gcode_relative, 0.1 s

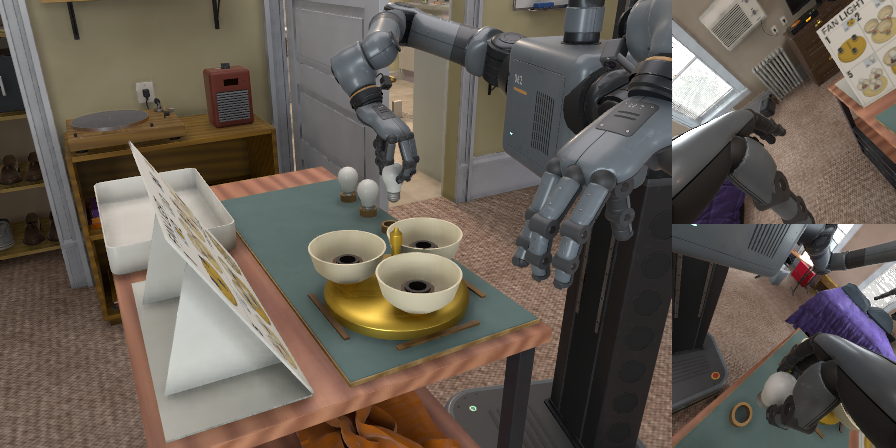R 387 -36 144, 1 1 -100, -51 86 0, 40, tips 16 19 123, 26 76 125, 6 75 124, -13 40 58. L 351 571 277, 0 0 -100, -94 -35 0, 96, tips 17 13 122, 29 -106 123, 6 -107 125, -18 -107 121. Camera 630 1012 518, -11 -90 -41, -99 13 -3

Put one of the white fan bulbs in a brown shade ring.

T1 G91 G1 X-2.7 Y18.8 Z11.4 A0.0 B-0.2 C1.3 S25.6
T1 M100 (ring) -0.1 1.0 -1.1
